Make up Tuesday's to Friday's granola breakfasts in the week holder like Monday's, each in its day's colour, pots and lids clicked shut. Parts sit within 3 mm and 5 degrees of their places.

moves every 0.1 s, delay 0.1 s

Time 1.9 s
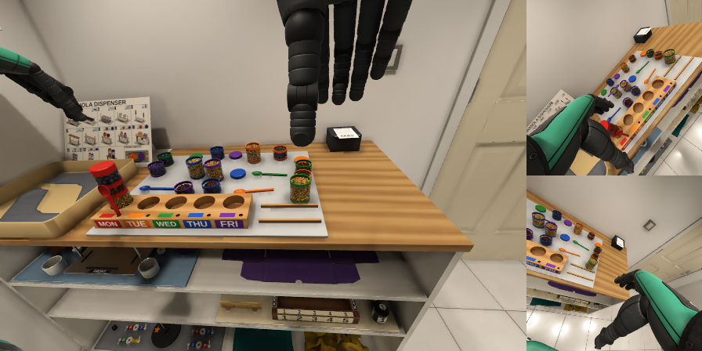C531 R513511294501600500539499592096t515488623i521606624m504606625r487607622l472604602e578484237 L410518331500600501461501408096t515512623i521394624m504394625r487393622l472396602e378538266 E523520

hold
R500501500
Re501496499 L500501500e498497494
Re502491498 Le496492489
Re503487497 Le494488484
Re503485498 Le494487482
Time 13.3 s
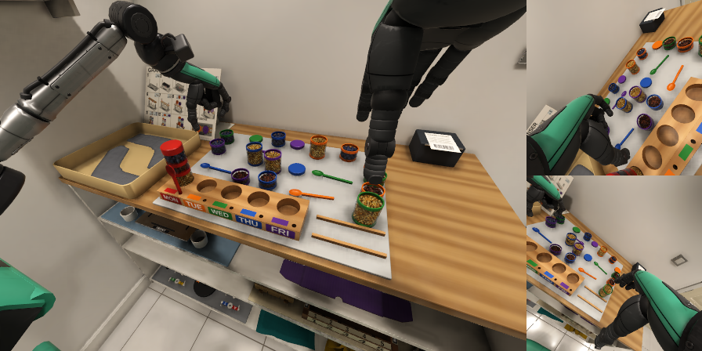C539 R530527295500600502532498595096t515488623i521606624m504606625r487607622l472604602e596490236 L465549372492600505434499425041t515494622i516420612m506456575r490460566l479461560e399540300 E523531

R550514477503482500500e549542448 L468501545509489512500t500491487i501510498
R550514479503482501500 L468502546509489511500t501489493i501511500
R551514481504483501500 L468504545509489511500t501490497i500505500
R552514484504483501500 L470505542508490511500t501490499i500504500
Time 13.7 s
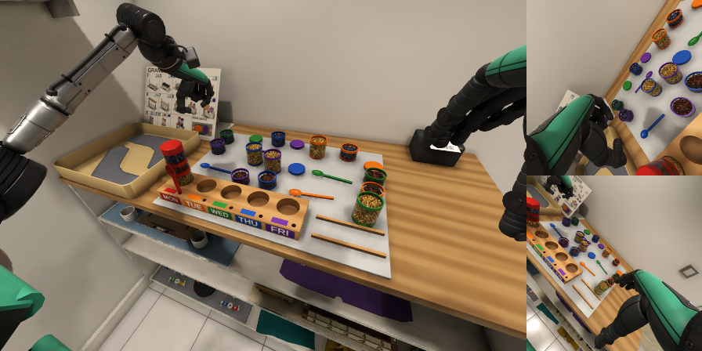C539 R550533286498600507507493599096t515488623i521606624m504606625r487607622l472604602e616507215 L452550391476596513447498415021t516480607i517433608m506456575r490460566l479461560e404540305 E523531

R553514487504483501500 L474507536506492509500t500496498i501506497m500500499r500500499l500500499
R554514490504483501500 L479508529505495506500t500505500i500501500r500499500l500500499
R554514493504482500500 L486509519504497503500t500501500i500500501l500499500
R554514496504482500500 L492508510502499502500t501497500i500499501m500500501l500500501
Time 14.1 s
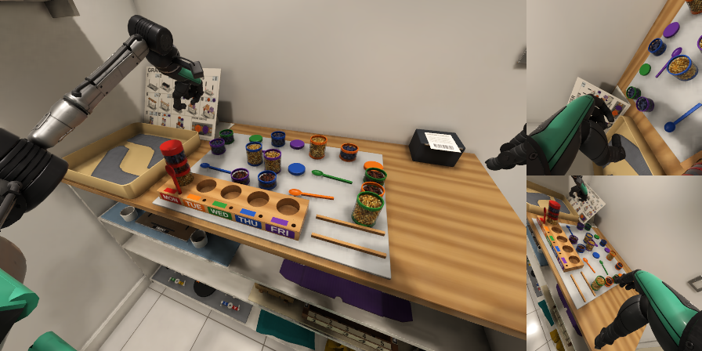C539 R574540281493599512480487597096t515488623i521606624m504606625r487607622l472604602e621530185 L441553405464592517456500410016t517477606i518435608m506456574r490459566l479461559e409540309 E523531

R554514499504482500500 L497505504t501496500
R555515502504483500500 Lt501496499i500502499r500501500
R555515505504483500500 Lt501488495i502513494m500500498r500500498l500500498
R554515508504482500500 Lt500500501i500499500m500500499r500501500l501500500
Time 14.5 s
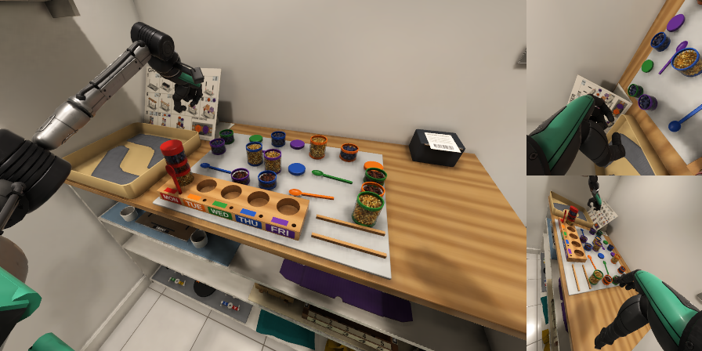C539 R596546281489598515457481588096t515488623i521606624m504606625r487607622l472604602e619535177 L441554407463591518456500410007t518470605i518439606m506457574r490460566l478461560e409541309 E523531

R553515510504482500500 Lt500501501m500500501
R552515511504483500500 Li499493503m500500501r500500501
R552514512503485500500
R548513511503487499500e507493529
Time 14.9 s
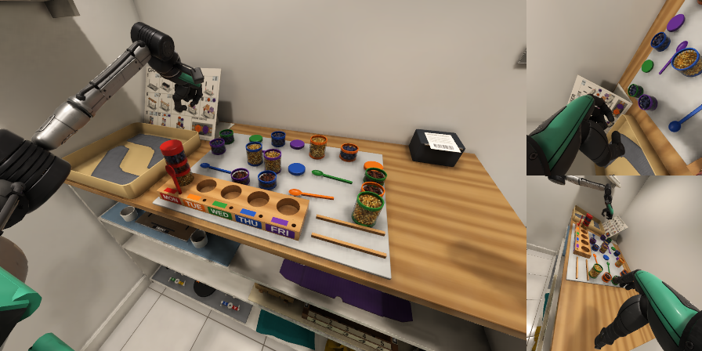C539 R615551285484597517439477576096t515488623i521606624m504606625r487607622l472604602e620535182 L441554407463591518456500410010t518470606i518435608m506457574r490460566l479461560e409541309 E523531

R541511510502491499500e505493526
R532509507501495499500e504494521
R523507505e502497515
R514503503
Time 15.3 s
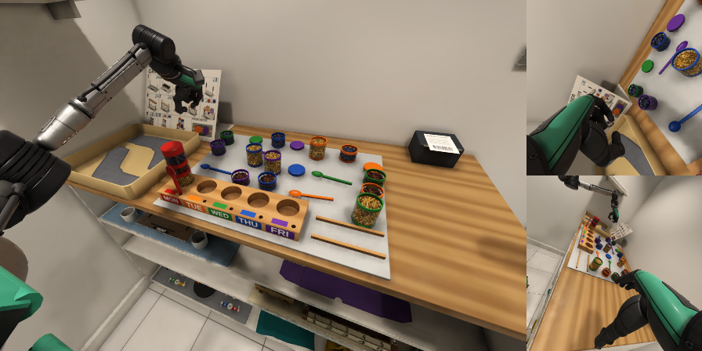C538 R631556288482597517431475568096t515488623i521606624m504606625r487607622l472604602e623532195 L441555407463591518456500410010t518471606i518435608m506457574r490460566l479461560e409541309 E523531

R506500502
hold
hold
hold
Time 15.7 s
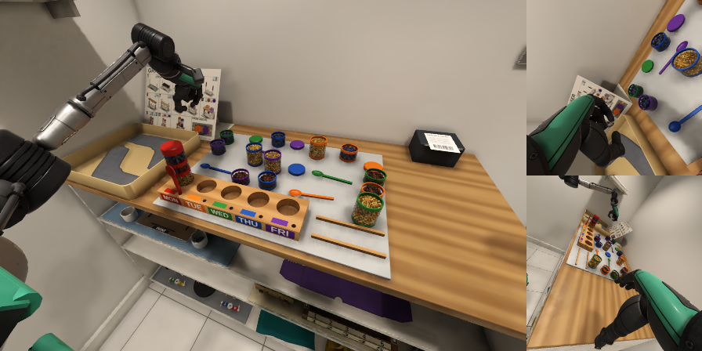C538 R633556289482597517431475568096t515488623i521606624m504606625r487607622l472604602e623532196 L441555407463591518456500410010t518471606i518435608m506457574r490460566l479461560e409541309 E523531

B500497500
R500500500 B500488500
B500476501
B501468501
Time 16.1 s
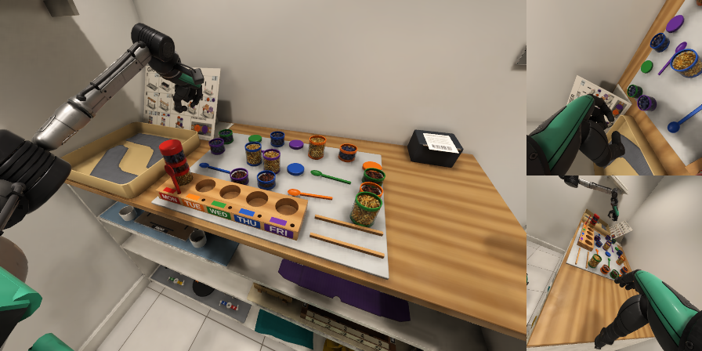C539 R633556289483597517430476568096t515488623i521606624m504606625r487607622l472604602e624532195 L441556406464592517456500410010t518471606i518435608m506457574r490460566l479461560e411541308 E523531

B501470501
B500483500
hold
hold
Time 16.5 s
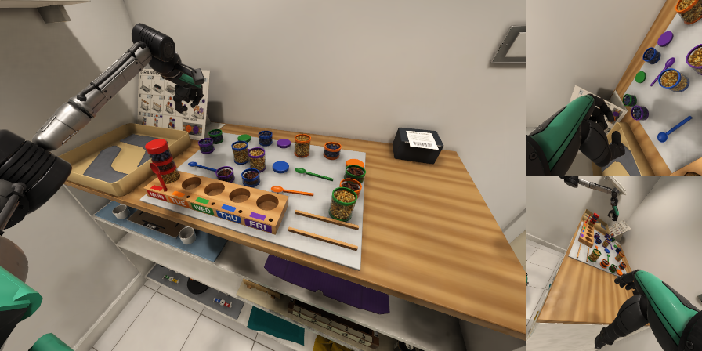C538 R633558289482597517431475568096t515488623i521606624m504606625r487607622l472604602e620532196 L441554407462591518456500410010t518471606i518435608m506457574r490460566l479461560e407541310 E523531

hold
hold
hold
hold
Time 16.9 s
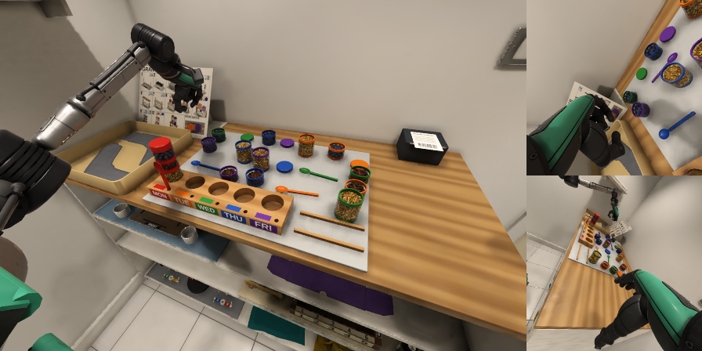C538 R633557289483597517431476568096t515488623i521606624m504606625r487607622l472604602e623532196 L441555407463591518456500410010t518471606i518435608m506457574r490460566l479461560e409541309 E523531

hold
hold
hold
hold
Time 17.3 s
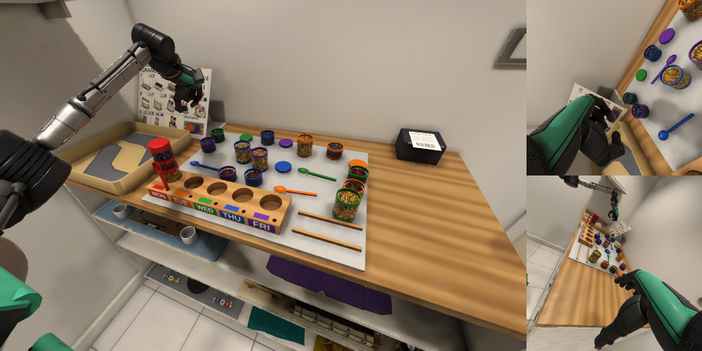C539 R633556289483597517431476568096t515488623i521606624m504606625r487607622l472604602e623532196 L441555407463591518456500410010t518471606i518435608m506457574r490460566l479461560e410541308 E523531

L501507499
L501517499
L500532500
L499542500
